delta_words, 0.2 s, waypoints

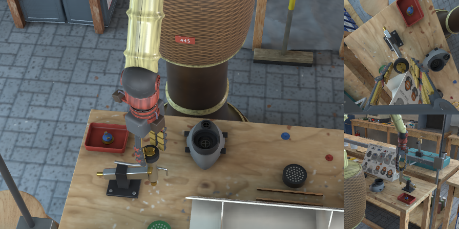R -102 1219 819, 1 100 0, 58 0 81, 55. Camera 1405, -3 79 61, 100 4 0

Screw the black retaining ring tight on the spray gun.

R near 1 ccw 52
